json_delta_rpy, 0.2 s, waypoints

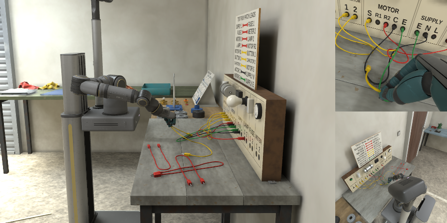R 366 -183 83, 10 52 -85, 98 -19 1, 0, tips 12 32 106, 14 40 104, 5 38 53. Base. Camera 378 -1827 499, -2 98 -21, 100 2 0

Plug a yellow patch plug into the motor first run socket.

{"arm": {"position": {"x": -25.3, "y": 3.6, "z": -32.1}, "rotation": {"roll": 0.0, "pitch": 0.2, "yaw": 0.2}, "thumb": {"thumb_x": 2.9, "thumb_y": 21.5, "thumb_z": -8.7}, "index": {"index_x": 3.6, "index_y": -16.9, "index_z": -8.6}, "middle": {"middle_x": 0.0, "middle_y": 0.0, "middle_z": -0.1}}, "base": {"forward": -0.1, "left": -0.1, "turn_left": 0.0}}
